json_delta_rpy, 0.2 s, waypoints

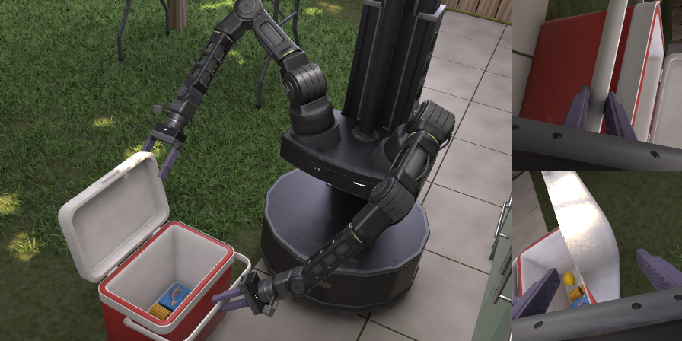R 405 -543 468, 75 -6 -66, -27 -94 -22, 110. L 590 -173 250, 31 -79 -53, -2 -56 83, 23. Camera 1562 353 1577, -72 -33 -60, -47 88 7

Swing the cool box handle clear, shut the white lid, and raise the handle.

{"right": {"position": {"x": 2.7, "y": 14.7, "z": 4.3}, "rotation": {"roll": -4.9, "pitch": 0.5, "yaw": 5.7}}, "left": {"position": {"x": -0.2, "y": -0.9, "z": 0.3}, "grip": 0.20}}
